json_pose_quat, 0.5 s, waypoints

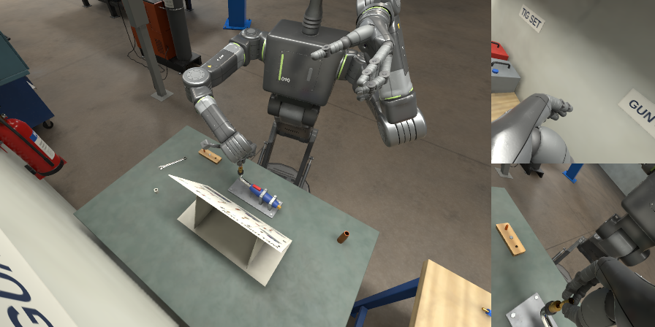R 422 -79 191, 0 3 -100, -97 -23 0, 2, tips 16 38 124, 24 55 126, 6 54 125, -10 42 59, -21 41 54. L 489 150 659, 76 -57 -31, -61 -79 -4, 96, tips 15 12 123, 21 -106 124, 4 -106 125, -13 -107 122, -28 -104 102. Base. Camera 916 159 878, -57 -25 -79, -42 91 1
{"right": {"position": [0.422, -0.079, 0.191], "rotation": [0.009, -0.785, 0.619, 0.010], "gripper": 0.002, "thumb": [0.016, 0.038, 0.124], "index": [0.024, 0.055, 0.126], "middle": [0.006, 0.054, 0.125], "ring": [-0.010, 0.042, 0.059], "little": [-0.021, 0.041, 0.054]}, "left": {"position": [0.489, 0.150, 0.659], "rotation": [0.172, 0.763, -0.270, 0.562], "gripper": 0.096, "thumb": [0.015, 0.012, 0.123], "index": [0.021, -0.106, 0.124], "middle": [0.004, -0.106, 0.125], "ring": [-0.013, -0.107, 0.122], "little": [-0.028, -0.104, 0.102]}, "base": [0.000, 0.000, 0.000]}

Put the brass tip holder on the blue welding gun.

{"right": {"position": [0.422, -0.079, 0.182], "rotation": [-0.016, -0.785, 0.619, -0.005], "gripper": 0.000, "thumb": [0.016, 0.042, 0.123], "index": [0.023, 0.052, 0.124], "middle": [0.006, 0.052, 0.125], "ring": [-0.010, 0.041, 0.059]}, "left": {"position": [0.489, 0.151, 0.659], "rotation": [0.170, 0.763, -0.270, 0.561]}}
